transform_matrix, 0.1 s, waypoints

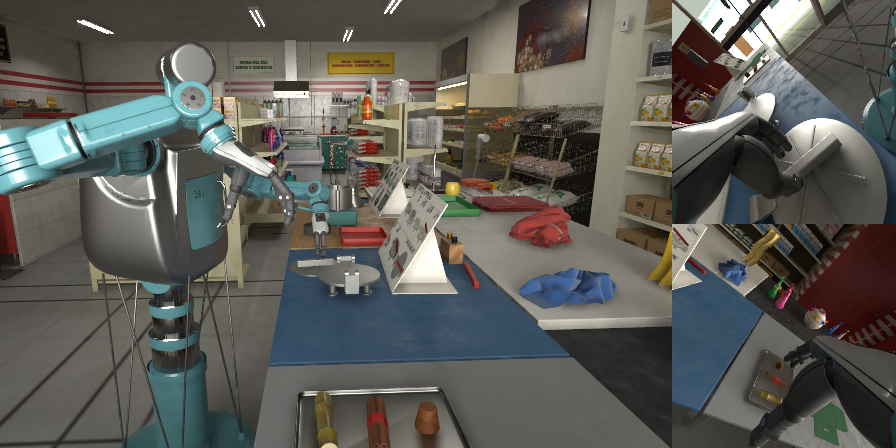R 428 -390 329, 0 0 -100, 100 0 0, 96, tips 15 -12 123, 21 106 124, 4 106 125. L 382 301 52, 0 0 -100, -37 93 0, 36, tips 15 -21 124, 24 -72 125, 6 -72 125. Base. Camera 721 -1173 504, -18 96 -23, 98 19 -1
right matrix: 0.000 1.000 0.000 0.428 1.000 0.000 0.000 -0.390 0.000 0.000 -1.000 0.329; gripper: 0.096; thumb: 0.015 -0.012 0.123; index: 0.021 0.106 0.124; middle: 0.004 0.106 0.125
left matrix: -0.930 -0.367 -0.003 0.382 -0.367 0.930 -0.001 0.301 0.003 0.000 -1.000 0.052; gripper: 0.036; thumb: 0.015 -0.021 0.124; index: 0.024 -0.072 0.125; middle: 0.006 -0.072 0.125
base: 0.000 0.000 0.000

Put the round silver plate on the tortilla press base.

right matrix: 0.000 1.000 0.000 0.428 1.000 0.000 0.000 -0.389 0.000 0.000 -1.000 0.329
left matrix: -0.928 -0.373 -0.002 0.382 -0.373 0.928 -0.004 0.301 0.003 -0.003 -1.000 0.031; index: 0.024 -0.073 0.125; middle: 0.006 -0.071 0.125
